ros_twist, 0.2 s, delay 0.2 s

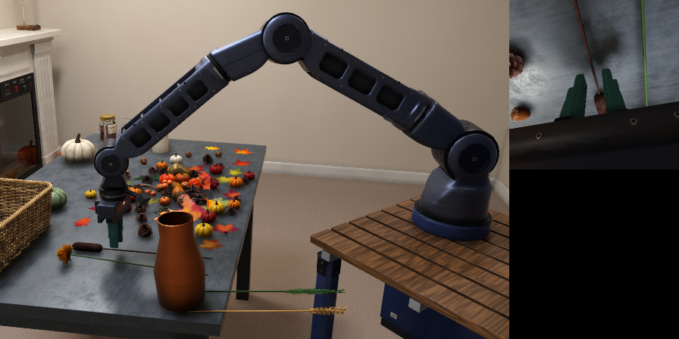R 644 645 40, 0 0 -100, -70 71 0, 22. Camera -481 1147 676, 72 -61 -34, -63 -77 5

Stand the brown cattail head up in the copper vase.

twist: {linear: {x: 0.000, y: 0.000, z: -0.006}, angular: {x: 0.00, y: 0.00, z: 0.00}}
gripper: {position: 0.022}
